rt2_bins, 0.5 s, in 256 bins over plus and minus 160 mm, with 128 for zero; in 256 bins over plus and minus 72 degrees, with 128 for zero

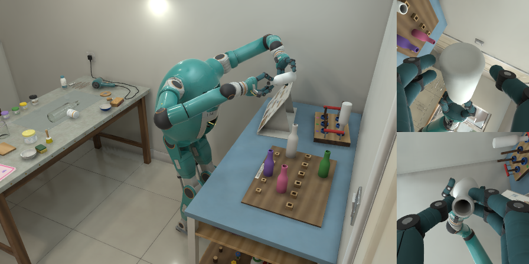R 510 -85 424, 42 91 -4, -9 0 -100, 16, tips 0 -17 145, 12 15 145, -12 16 146. L 540 65 412, 65 -69 -33, 44 -2 90, 71, tips 0 45 146, 12 -43 146, -12 -44 147. Base. Camera 1109 -1456 1037, -51 69 -51, 81 59 -1

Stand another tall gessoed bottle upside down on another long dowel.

0 128 128 128 128 128 128 254 128 128 128 128 128 128 128 128 128 128 128 128 128 128 128 143 128 121 128 128 135 128 128 135 128 128 128 128
